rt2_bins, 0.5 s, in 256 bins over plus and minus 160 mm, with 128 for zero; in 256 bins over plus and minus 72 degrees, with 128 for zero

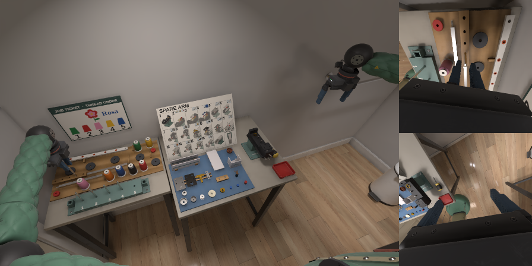R 754 -341 1189, 0 0 -100, 0 -100 0, 110. L 705 919 963, 0 0 -100, 100 -7 0, 20. Base. Camera 125 361 1722, 68 -9 -73, -13 -99 0

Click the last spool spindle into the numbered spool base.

0 128 128 128 128 128 128 0 128 128 110 128 128 128 209 128 128 128
